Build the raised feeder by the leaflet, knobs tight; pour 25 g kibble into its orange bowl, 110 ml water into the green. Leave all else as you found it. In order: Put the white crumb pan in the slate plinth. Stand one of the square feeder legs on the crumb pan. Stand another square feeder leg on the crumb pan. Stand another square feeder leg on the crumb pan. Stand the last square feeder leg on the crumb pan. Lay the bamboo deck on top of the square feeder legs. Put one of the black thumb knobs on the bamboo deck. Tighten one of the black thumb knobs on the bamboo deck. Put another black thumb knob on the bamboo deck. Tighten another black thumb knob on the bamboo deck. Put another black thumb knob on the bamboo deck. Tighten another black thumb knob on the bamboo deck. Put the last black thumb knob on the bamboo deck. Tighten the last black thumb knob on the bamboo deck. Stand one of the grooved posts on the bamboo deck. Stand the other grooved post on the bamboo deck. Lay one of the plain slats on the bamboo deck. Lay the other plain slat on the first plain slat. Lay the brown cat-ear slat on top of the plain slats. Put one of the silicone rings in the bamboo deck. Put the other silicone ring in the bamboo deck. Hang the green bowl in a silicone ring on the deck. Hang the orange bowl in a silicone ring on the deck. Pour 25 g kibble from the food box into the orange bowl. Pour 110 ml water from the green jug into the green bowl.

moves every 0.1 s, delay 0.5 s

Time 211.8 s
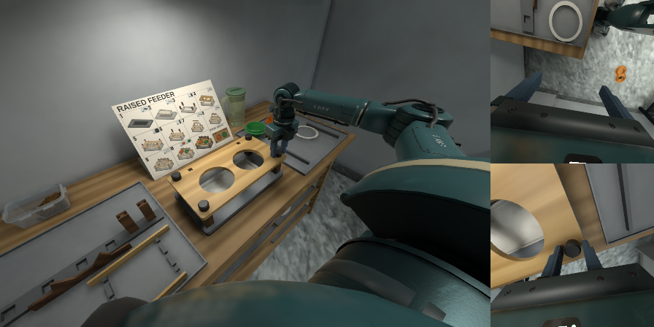C542 R533607380499600500571500571037e589550330 L387570217500600500569500428110e395546149 E466542

R500500500500444500500
R500500500500444500500
R500500500500444500500e499497501
R500500500500445499500
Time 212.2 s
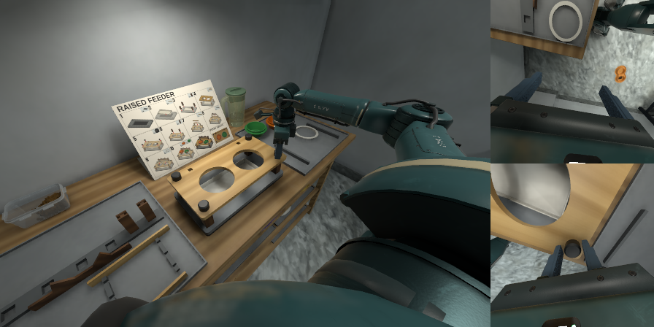C542 R533607380499600501497499600037e589550330 L387570217500600500569500428110e395546149 E466542

R500500500500444500500
R500500500500444500500
R500500500500444500500
R500500500500444499500
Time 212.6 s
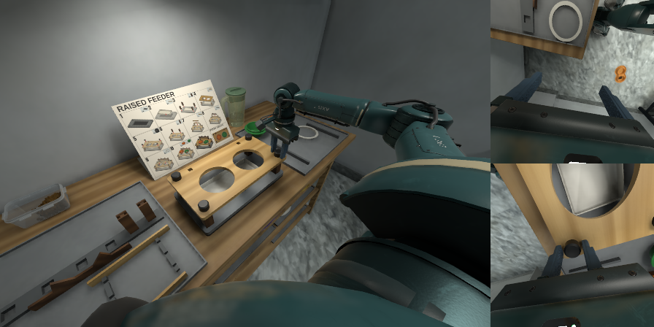C542 R533607380499600500425499566037e589550330 L387570217500600500569500428110e396546149 E466542

R500500500500445499500
R500500500500462500500
hold
R500500500500497500500
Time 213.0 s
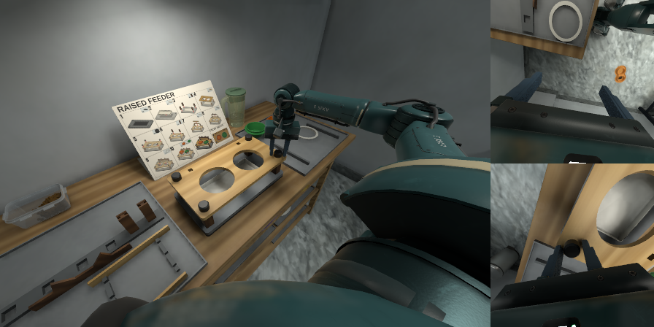C542 R533607380499600501401499489037e590550330 L387570217500600500569500428110e396546149 E466542

R500500500500500500463
hold
hold
hold
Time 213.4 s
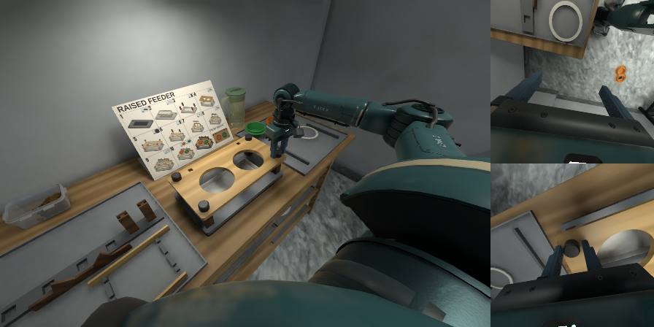C542 R533607380499600501420500440037e590550330 L387570217500600500569500428110e396546149 E466542

R500500500500501500500
R500500500500518500500
R500500500500540500500
R500500500500553500500e499498501
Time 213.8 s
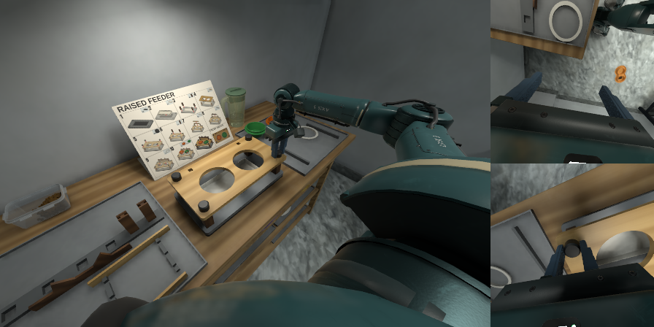C542 R533607380499600501420500440029e590550330 L387570217500600500569500428110e396546149 E466542

R500500500500557500500
R500500500500556500500
R500500500500556500500
R500500500500556500500
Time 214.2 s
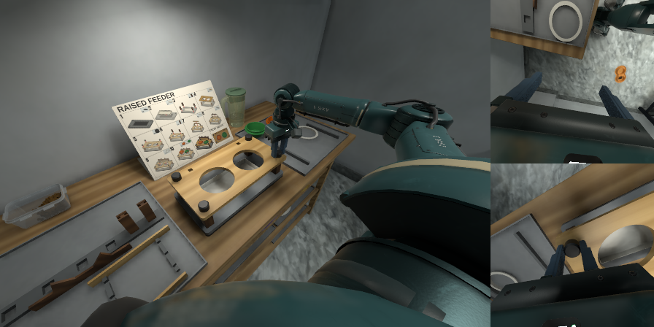C542 R533607380499600501407500463029e589551330 L387570217500600500569500428110e396546149 E466542

R500500500500557500500
R500500500500556501500
R500500500500555501500
R499500500500555500500e501496500
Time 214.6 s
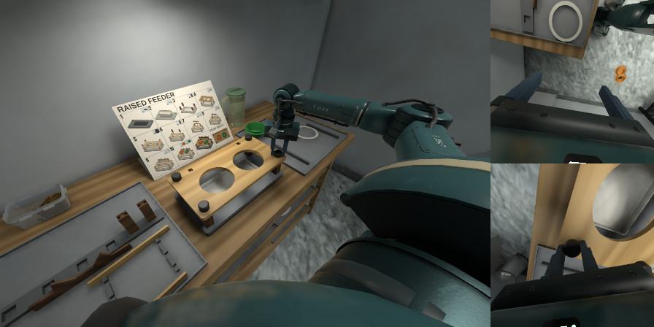C542 R533607380500600501410499543029e589550330 L387570217500600500569500428110e396546149 E466542

R499500500500556500500
R499500500500557500500
R499500500500556500500
R499500500501555500500
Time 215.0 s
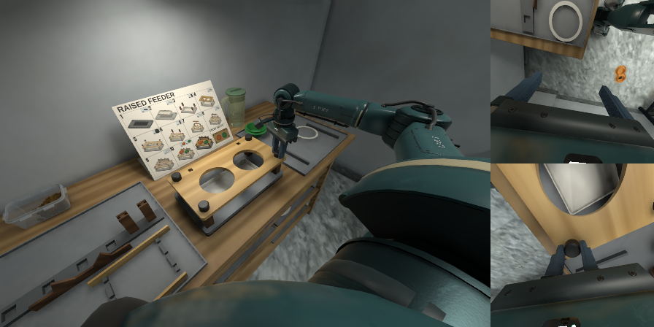C542 R533608380499600500471499596029e589551330 L387570217500600500569500428110e396546149 E466542

R499500500501556500500
R499500500501556501500
R499500500501556501500
R499500500500556500500
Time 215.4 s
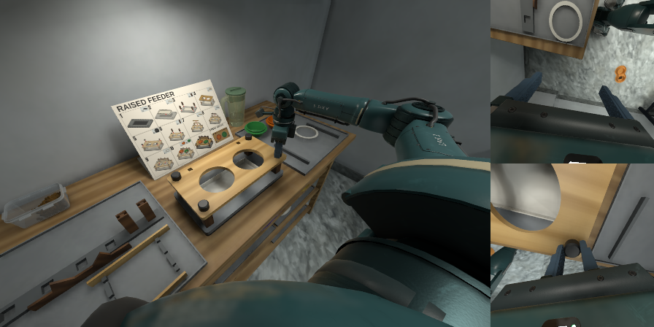C542 R533607380500600500550500586029e589550330 L387569217500600500569500428110e395546149 E466542

R499500500500556500500
R499500500500556500500
R499500500500555501500
R499500500500555501500e500499500
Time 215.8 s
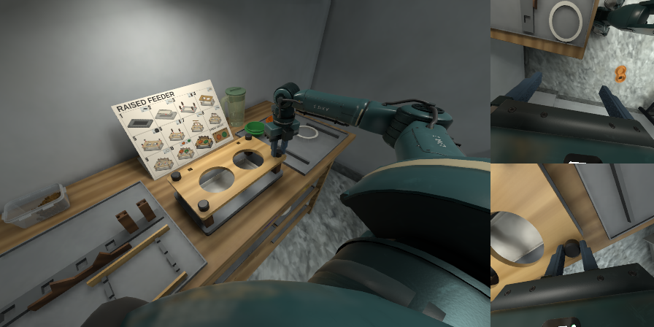C542 R533607380499600501598500522029e589551330 L387569217500600500569500428110e395546149 E466542

R499500500500557500500
R499500500500556500500
R499500500500556501500
R500500500500556501500
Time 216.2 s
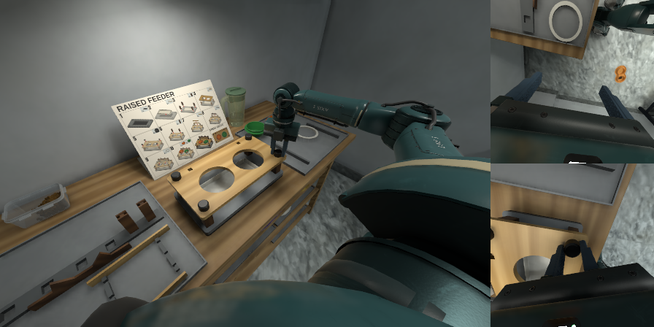C542 R533607380500600500583501444029e589551330 L387569217500600500569500428110e395546149 E466542

R500500500500554500500
R500500500500538500500
hold
R499500500500503500500
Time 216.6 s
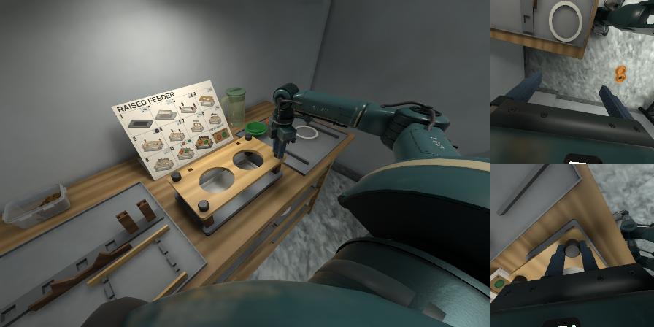C542 R533607381500600500514500401029e589552330 L387570217500600500569500428110e396546149 E466542

hold
hold
R500500500500500500510
R500500500500500500508
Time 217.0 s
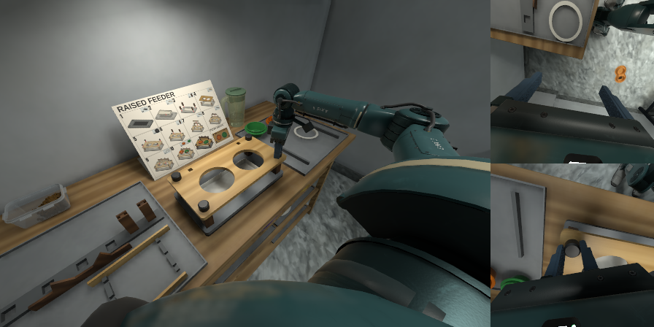C542 R533607381500600500462500408029e589552330 L387570217500600500569500428110e396546149 E466542

hold
hold
R500500500500498500500
R500500500500481500500e501496500
R500500500500460500500
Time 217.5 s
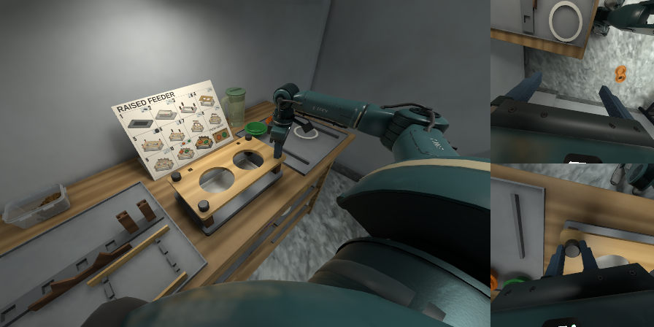C542 R533607381500600500461500408034e589552330 L387570217500600500569500428110e396546149 E466542

R500500500500448500500
R500500499500445500500
R500500499500444500500
R501500500500443500500
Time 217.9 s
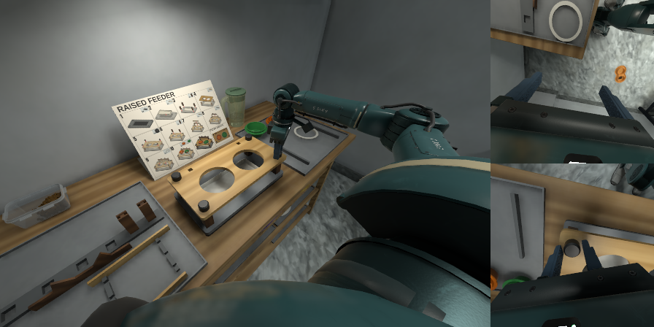C542 R533607380500600500465500406037e589552330 L387570217500600500569500428110e396546149 E466542

R500500500500444500500
R500500500500444500500
R500500500500445500500
R500500500500444500500
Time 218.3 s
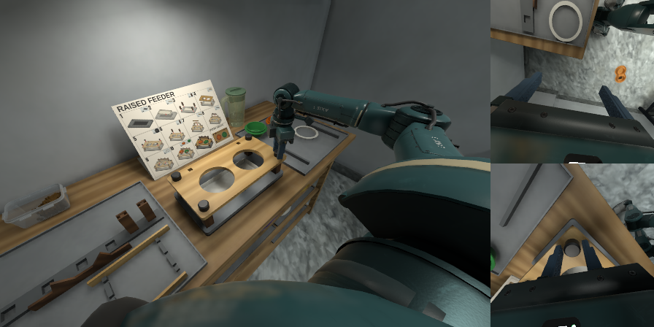C542 R532607380499600501539501408037e589551330 L387570217500600500569500428110e395546149 E466542

R500500500500444500500e501496500
R500500500500444500500
R500499501500444500500
R500499500500444500500
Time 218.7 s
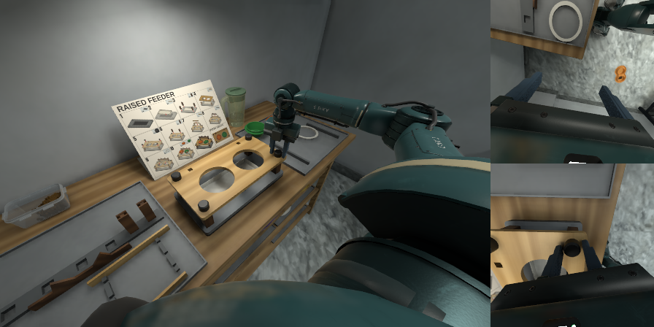C542 R533607380499600500594501466037e589551330 L387570217500600500569500428110e395546149 E466542

R500500500500444500500
R500500500500443500500
R500500500500444500500
R500500500500444500500
